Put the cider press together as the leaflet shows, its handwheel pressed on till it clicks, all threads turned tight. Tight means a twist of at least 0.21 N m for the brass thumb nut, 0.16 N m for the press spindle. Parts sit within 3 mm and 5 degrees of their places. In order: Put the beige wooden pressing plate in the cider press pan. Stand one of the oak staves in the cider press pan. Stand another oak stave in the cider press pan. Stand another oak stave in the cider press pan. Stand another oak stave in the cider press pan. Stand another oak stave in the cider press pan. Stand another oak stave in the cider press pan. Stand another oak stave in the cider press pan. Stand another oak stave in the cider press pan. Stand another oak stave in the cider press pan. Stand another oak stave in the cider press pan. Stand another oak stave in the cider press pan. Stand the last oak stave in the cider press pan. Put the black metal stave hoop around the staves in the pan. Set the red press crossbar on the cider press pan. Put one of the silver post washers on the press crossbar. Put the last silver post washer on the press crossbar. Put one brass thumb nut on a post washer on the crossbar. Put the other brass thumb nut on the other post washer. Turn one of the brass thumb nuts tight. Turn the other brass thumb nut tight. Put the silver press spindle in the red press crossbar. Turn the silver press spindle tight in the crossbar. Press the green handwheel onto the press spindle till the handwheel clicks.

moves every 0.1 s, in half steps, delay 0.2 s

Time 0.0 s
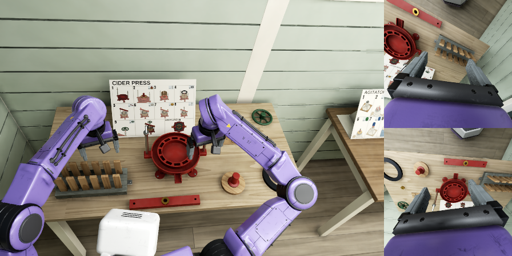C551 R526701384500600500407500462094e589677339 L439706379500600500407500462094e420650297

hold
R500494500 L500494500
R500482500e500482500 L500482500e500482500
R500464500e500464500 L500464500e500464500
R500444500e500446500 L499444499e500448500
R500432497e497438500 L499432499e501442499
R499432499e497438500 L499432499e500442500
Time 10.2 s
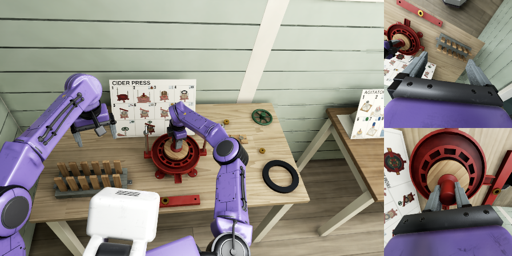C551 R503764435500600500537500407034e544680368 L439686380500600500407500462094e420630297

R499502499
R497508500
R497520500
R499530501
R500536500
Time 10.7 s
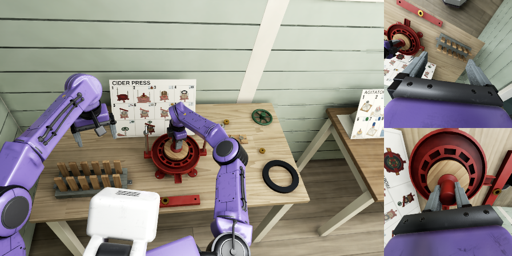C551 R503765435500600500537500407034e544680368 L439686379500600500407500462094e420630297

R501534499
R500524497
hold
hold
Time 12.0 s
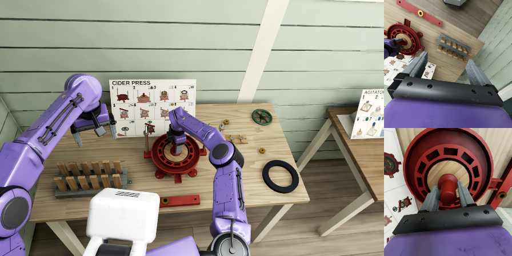C551 R503772435500600500537500407046e542685368 L439686379500600500407500462094e420630297

R499424496
R496408490
R482420465
R466446433
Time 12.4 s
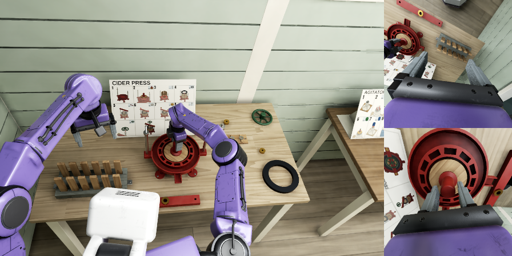C551 R503765435500600500537500407046e544681368 L439686379500600500407500462094e420630297

R453484410
R450512402
R457526415
R466524433
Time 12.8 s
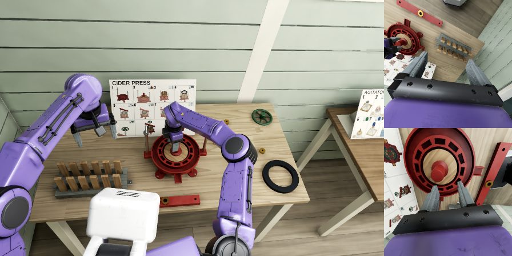C551 R498757426500600501537501407046e549673366 L439686379500600500407500462094e420630297

R479516459
hold
hold
hold
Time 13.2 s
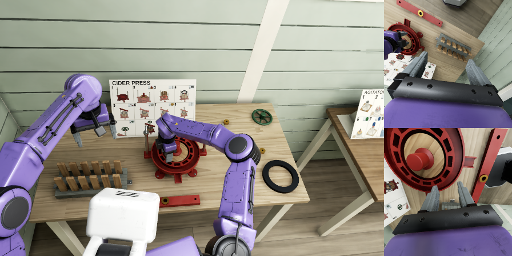C551 R493760415500600501537500407046e551671366 L439686379500600500407500462094e420630297

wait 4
R499502501
hold
hold
hold
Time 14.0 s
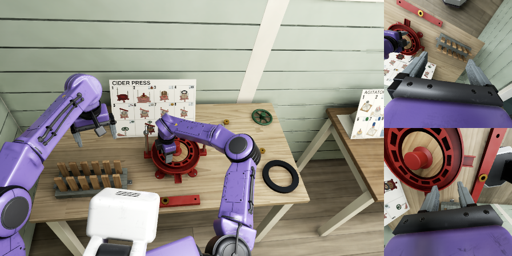C551 R493760415500600500537500407046e551671366 L439686379500600500407500462094e420630297

hold
B500500498
B500500492
B500500482
B500500472
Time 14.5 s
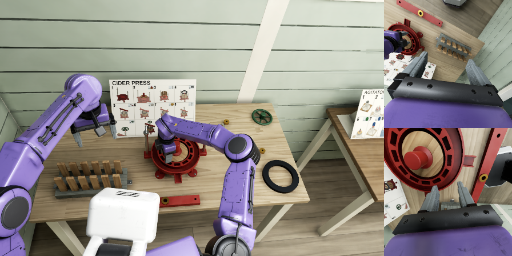C551 R492761415500600500537500407046e551671366 L439686379500600500407500463094e420630297

R504500499 B500500463
L506500500 B500500455
R504498499 B500500446
R503498500 B500500439
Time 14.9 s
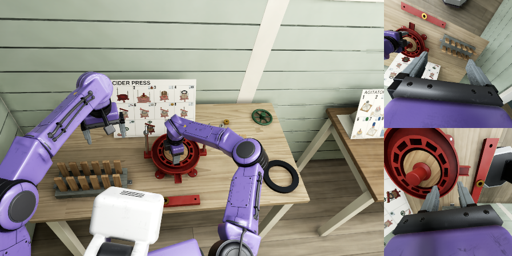C551 R503761414500600500531500405046e559671361 L447686382500600500405500469094e423630302

B500500432
B500500427
R501500499 L503498500 B500500422
R501500499 B500500419
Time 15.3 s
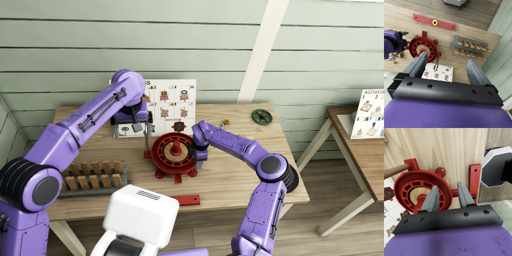C551 R530760409500600500514500401046e576671347 L469686387500600500401500486094e432630312

B500500416
B500500414
B500500413
B500500414
